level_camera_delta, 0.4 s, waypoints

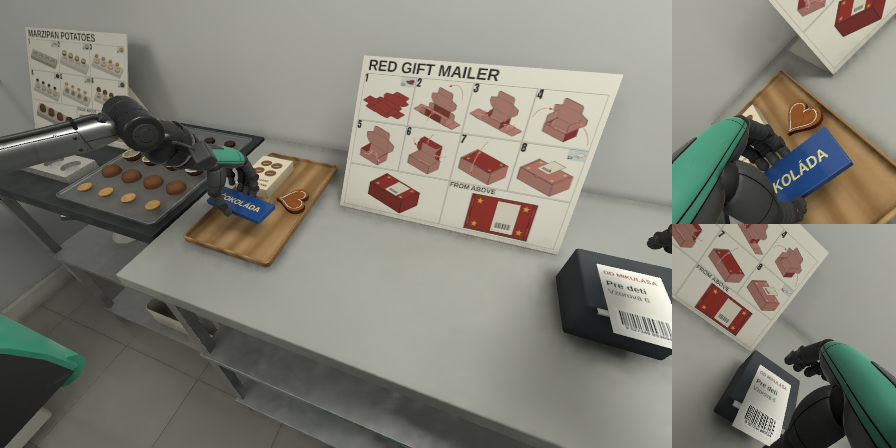R 344 282 189, 6 99 14, 37 -15 92, 96, tips 15 -12 123, 21 106 124, 4 106 125, -13 107 122, -28 103 103. L -200 368 460, 0 100 0, -54 0 -84, 45, tips 16 -18 124, 21 -78 125, 3 -78 125, -11 -78 121, -27 -74 109. Base. Head 22 38. Camera 1325, -3 69 73, 100 4 0

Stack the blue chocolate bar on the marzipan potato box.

R500500500t500500500i500499500m500499500r500500500l500501499 L502499540500453500486t500485497i500510499m500506499r500501500l500500500 B500500500 E500500
